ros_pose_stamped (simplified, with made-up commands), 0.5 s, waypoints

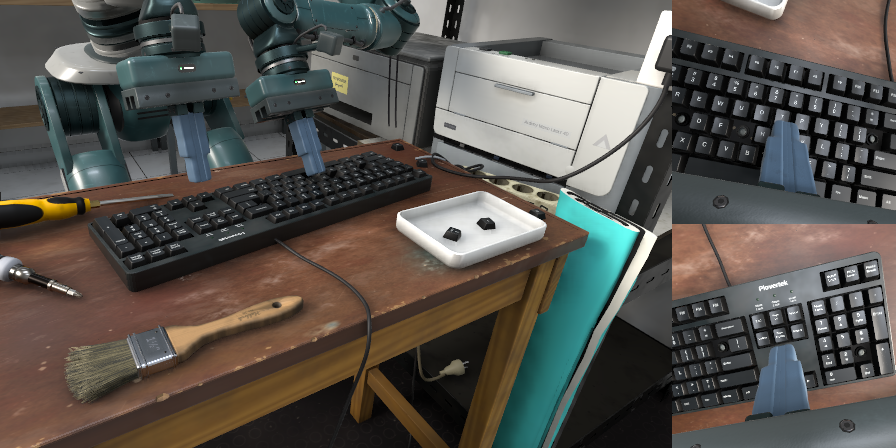R 459 -141 73, 30 0 -96, -2 -100 0, 0. L 461 23 44, 53 0 -85, -1 -100 -1, 0. Base. Camera 921 -359 289, -64 60 -49, 65 75 7
right_pose: {position: {x: 0.4586, y: -0.1409, z: 0.0731}, orientation: {x: 0.989, y: -0.008, z: 0.149, w: 0.001}}
right_gripper: {position: 0.0000}
left_pose: {position: {x: 0.4613, y: 0.0232, z: 0.0444}, orientation: {x: -0.961, y: 0.008, z: -0.275, w: 0.004}}
left_gripper: {position: 0.0000}
base: {forward: 0.0000, left: 0.0000, turn_left: 0.000}

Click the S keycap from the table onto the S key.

right_pose: {position: {x: 0.4586, y: -0.1408, z: 0.0730}, orientation: {x: 0.989, y: -0.008, z: 0.149, w: 0.001}}
left_pose: {position: {x: 0.4702, y: 0.1576, z: 0.0663}, orientation: {x: -0.944, y: -0.238, z: -0.223, w: 0.059}}
left_gripper: {position: 0.0250}
base: {forward: -0.0002, left: 0.0001, turn_left: 0.000}
